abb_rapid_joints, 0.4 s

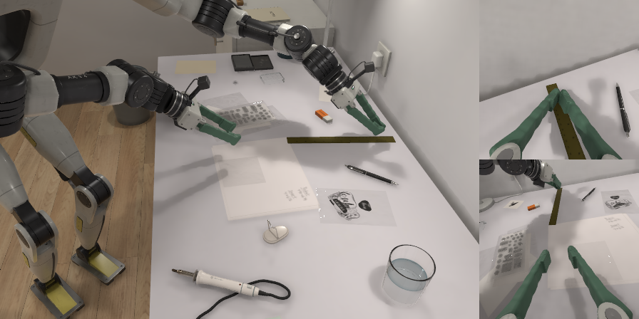R joints 107 -12 -108 79 -22 -39 -72, 563 297 70, 49 62 -62, 77 -63 -2, 38. L joints 76 39 -27 51 -26 -28 -125, 851 599 38, 75 16 -64, 21 -98 0, 0. Torso joints 366. Camera 1121 -404 708, -47 62 -63, 80 60 0
T_ROB_R: MoveAbsJ [107.2,-11.9,-107.7,79.0,-22.2,-38.5,-72.2], vmax, fine, tool0;
T_ROB_R: g_MoveTo 38.5;
T_ROB_L: MoveAbsJ [75.7,39.0,-27.1,51.5,-26.3,-28.1,-125.0], vmax, fine, tool0;
T_ROB_L: g_MoveTo 0.0;
Set_torso [366.4];

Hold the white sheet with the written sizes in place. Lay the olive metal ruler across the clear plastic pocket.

T_ROB_R: MoveAbsJ [103.2,-13.1,-109.3,74.5,-17.5,-37.2,-78.7], vmax, fine, tool0;
T_ROB_L: MoveAbsJ [75.5,38.8,-27.3,51.2,-25.6,-28.0,-125.2], vmax, fine, tool0;
